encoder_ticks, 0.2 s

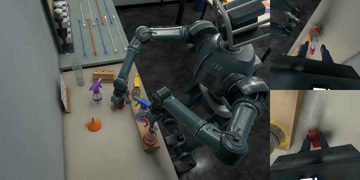R joints 88 20 -125 73 -80 56 107, 523 -140 15, 1 -1 -100, 83 56 0, 28. L joints 106 41 -103 112 -79 84 3, 415 151 238, 0 1 -100, 91 42 0, 42. Torso joints 394. Base. Camera 678 589 1087, -20 -60 -78, -96 27 4
3055,2272,622,2876,1133,2680,3262,28,3258,2520,878,3318,1147,3007,2079,42,394,0,0,2048

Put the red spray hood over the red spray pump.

3074,2279,625,2896,1136,2692,3268,0,3260,2540,878,3324,1146,3011,2066,42,394,0,0,2048
